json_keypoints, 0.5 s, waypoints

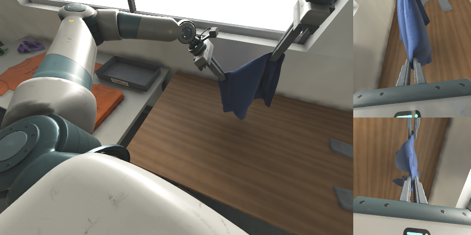R 699 -17 1179, 16 8 -98, 97 18 17, 8. L 673 132 1047, 30 -66 -69, -95 -30 -12, 10. Base. Head 32 54. Camera 119 41 1434, 50 31 -81, 53 -85 0
{"right": {"points": [680.2, -26.5, 1297.0, 685.5, -19.7, 1176.5, 712.7, -14.7, 1181.2]}, "left": {"points": [637.8, 211.3, 1130.5, 659.0, 127.9, 1045.5, 687.6, 136.8, 1049.2]}, "base": [0.0, 0.0, 0.000], "head": [0.558, 0.941]}

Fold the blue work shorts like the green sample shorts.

{"right": {"points": [679.4, -26.9, 1298.7, 686.5, -19.5, 1178.5, 710.0, -15.2, 1182.6]}, "left": {"points": [637.4, 206.5, 1114.2, 662.1, 117.1, 1036.8, 686.8, 125.1, 1039.9]}}
